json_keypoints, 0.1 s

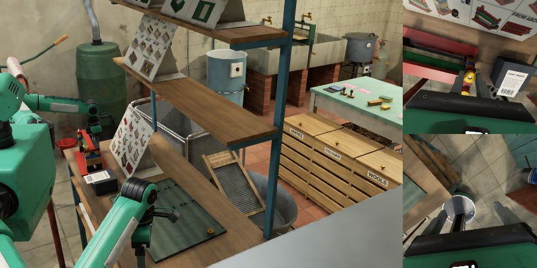R 506 -279 1186, 0 0 -100, 0 -100 0, 110. L 165 711 1024, -1 -1 -100, 46 -89 0, 26. Base. Camera 621 -1097 1957, 5 90 -44, 100 -5 0
{"right": {"points": [505.9, -279.1, 1305.9, 505.7, -214.1, 1185.9, 505.6, -344.1, 1185.9]}, "left": {"points": [166.3, 711.4, 1144.3, 175.3, 690.3, 1024.3, 154.5, 731.1, 1024.3]}, "base": [0.0, 0.0, 0.000]}

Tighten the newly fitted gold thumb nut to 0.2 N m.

{"right": {"points": [506.1, -278.7, 1305.7, 506.0, -213.7, 1185.8, 506.0, -343.7, 1185.7]}, "left": {"points": [166.1, 712.4, 1144.5, 166.1, 702.0, 1024.6, 165.9, 722.0, 1024.5]}}
